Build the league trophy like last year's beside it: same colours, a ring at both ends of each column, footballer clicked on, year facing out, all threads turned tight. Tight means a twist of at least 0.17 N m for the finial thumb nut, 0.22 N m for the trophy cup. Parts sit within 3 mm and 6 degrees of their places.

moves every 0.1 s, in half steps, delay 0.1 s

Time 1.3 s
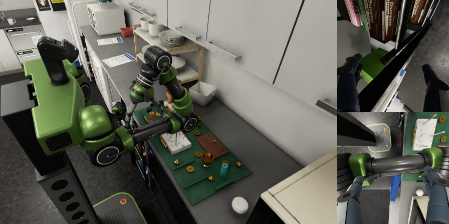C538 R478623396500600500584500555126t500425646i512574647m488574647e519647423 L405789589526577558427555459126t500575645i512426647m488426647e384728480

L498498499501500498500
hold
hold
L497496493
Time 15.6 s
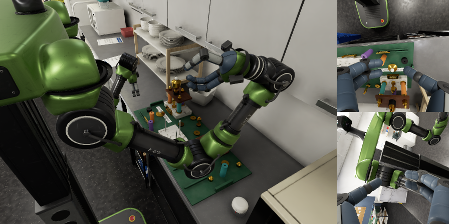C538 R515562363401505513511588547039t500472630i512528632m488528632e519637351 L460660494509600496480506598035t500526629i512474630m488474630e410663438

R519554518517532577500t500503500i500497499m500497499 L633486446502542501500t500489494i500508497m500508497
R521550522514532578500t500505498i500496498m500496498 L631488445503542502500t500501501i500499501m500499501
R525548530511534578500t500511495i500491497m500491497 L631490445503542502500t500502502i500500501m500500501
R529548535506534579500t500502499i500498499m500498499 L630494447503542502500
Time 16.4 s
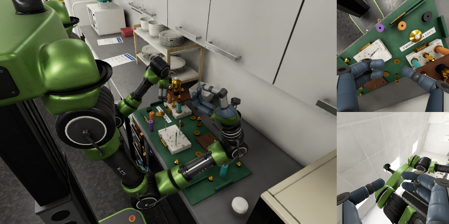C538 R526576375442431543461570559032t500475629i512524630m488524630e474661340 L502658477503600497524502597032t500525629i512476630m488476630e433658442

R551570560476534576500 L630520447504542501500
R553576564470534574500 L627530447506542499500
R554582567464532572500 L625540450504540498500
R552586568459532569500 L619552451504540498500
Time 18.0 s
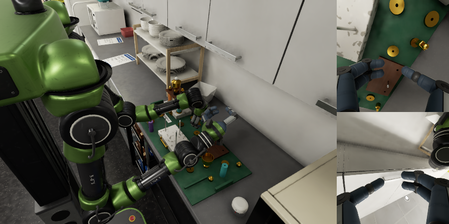C538 R555618404544483588424546546032t500475630i512524630m488524630e442662329 L545689460501600502567498575032t500525629i512476630m488476630e448652437

R516526509477506518500
R526548516459508530500 L497504500
R536568515443512540500
R544582511434516546500
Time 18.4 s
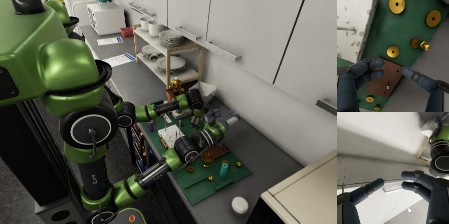C538 R559625406548505587420543542032t500475630i512524630m488524630e446663331 L545690460502600502567498575032t500525629i512476630m488476630e448653437

R547588503431518550500
R547588496432520552500
R547588492432520552500
R547584489433520554500 L498498499
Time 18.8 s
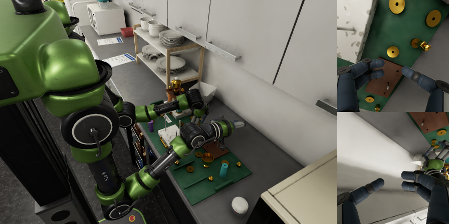C538 R569643406548556568412532535032t500475630i512524630m488524630e460663338 L545690460502600502567498575032t500525629i512476630m488476630e448653437

R543580491432520555500
R537572492434520556500
R529562496434522556500
R520556502436522557500
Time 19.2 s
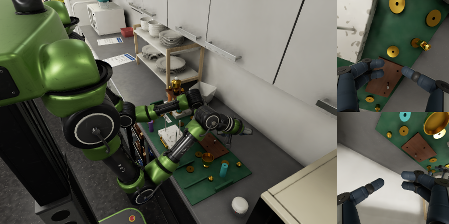C538 R575655404533585540408519535032t500475630i512524630m488524630e479659350 L545690460502600502567498575032t500525629i512476630m488476630e448653437

R511562508439524555500
R502584514443522550500
R494612513453518540500
R490634508469512527500
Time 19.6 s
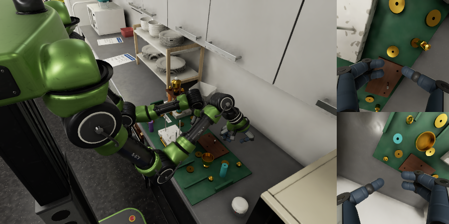C538 R576669405508599506410505543032t500474630i512524630m488524630e493651363 L545690460502600502567498575032t500525629i512476630m488476630e448653437

R490632500
R492608497
R495570497
R497536498
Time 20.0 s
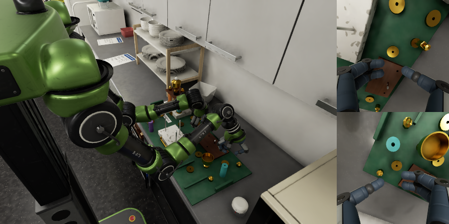C538 R575688405502600499411502545032t500474630i512524630m488524630e491652362 L545690460502600502567498575032t500525629i512476630m488476630e448653437

hold
hold
hold
R497498500
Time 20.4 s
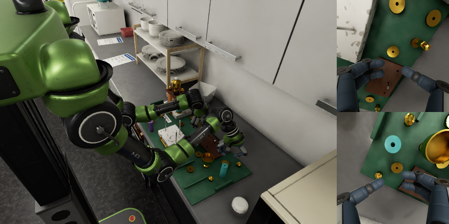C538 R575690405502600499411502545032t500474630i512524630m488524630e491653362 L545690460502600502567498575032t500525629i512476630m488476630e448653437

hold
hold
hold
R496496499 L497498500
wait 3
R492528504 L492528504
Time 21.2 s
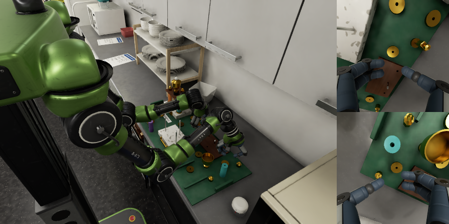C538 R575690405502600499411502545032t500474630i512524630m488524630e490653362 L545690460502600502567498575032t500525629i512476630m488476630e448653437

R487560508 L487558508
R483582510497500500500 L483582510
R485584511 L485584511
R490566508 L490568508
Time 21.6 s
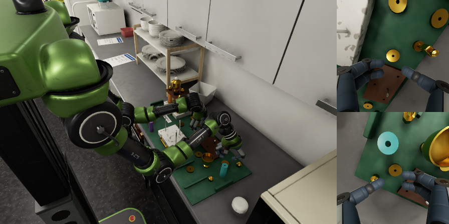C538 R573701407502600498411503545032t500474630i512524630m488524630e489653362 L543701462501600502567498575032t500525629i512476630m488476630e445654438

R493548503 L492548504
R496524499 L496524499
hold
hold
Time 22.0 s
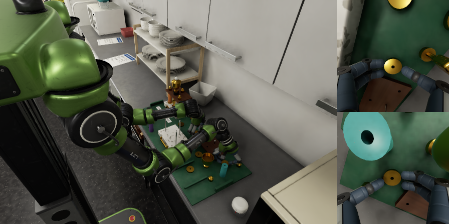C538 R572708407502600498411503545032t500474630i512524630m488524630e488654362 L542707462502600502567498575032t500525629i512476630m488476630e444655438

hold
hold
Lt500495500i500505500m500505500
L500500500
Lt500495500i500505500m500505500
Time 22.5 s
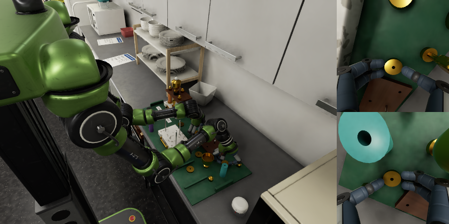C538 R572708407502600498411503545032t500474630i512524630m488524630e488654362 L542708462502600502567498575026t500522629i512479630m488479630e444655438

Lt500495500i500505500m500505500
Lt500495500i500505500m500505500
Lt500495500i500505500m500505500
Lt500495500i500505500m500505500
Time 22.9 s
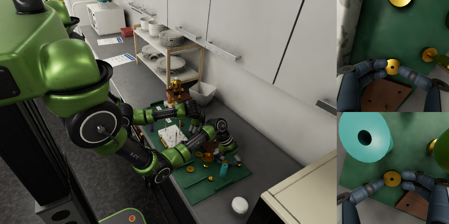C538 R572707407502600498411503545032t500474630i512524630m488524630e488654362 L543708462502600502567498575015t500517630i512484630m488484630e444655438

Lt500501500i500505500m500505500
Li500505500m500505500
R498500499 Li500505500m500505500
Li500505500m500505500
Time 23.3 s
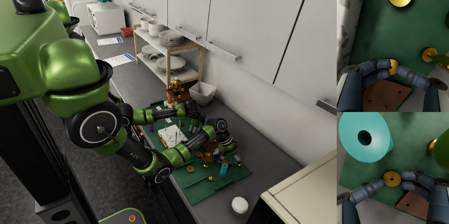C538 R572707407502600498411503545032t500474630i512524630m488524630e488654362 L543708462502600502567498575011t500517630i512489630m488489630e444655438

Li500505500m500505500
Li500502500m500502500
Lt500497498i500501499m500501499
R497498500 Lt500497500i500502500m500502500
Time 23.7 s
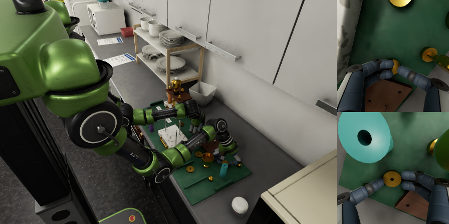C538 R572708407502600498411503545032t500474630i512524630m488524630e488654361 L543708462502600502567498575006t500517629i512494630m488494630e444655438

Lt500495500
Lt500496501
Lt500495500
L498492499t500495500
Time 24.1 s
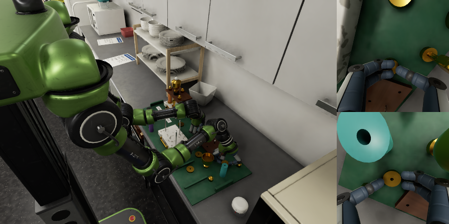C538 R572708407502600498411503545032t500474630i512524630m488524630e488654362 L543708462502600502567498575000t500513629i512495630m488495630e444655438

L497480500t500495500
L496456499t500495500
L496428499t500499500i500501500m500501500
L490400498t500498498i500503499m500503499
